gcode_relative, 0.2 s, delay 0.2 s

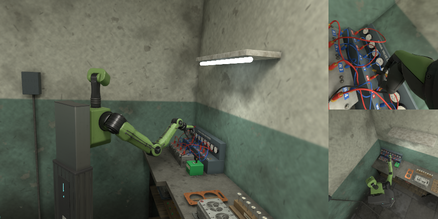R 730 -322 1016, 32 -35 -88, 94 5 33, 1, tips 18 35 106, 18 57 108, 6 45 63, -10 43 56. Base. Camera -735 -1157 1513, 78 60 -16, 62 -78 5

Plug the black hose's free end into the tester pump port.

G91 G1 X0.0 Y0.0 Z0.0 A0.0 B0.0 C0.0 S0.0
M100 (base) 0.0 0.0 -2.7
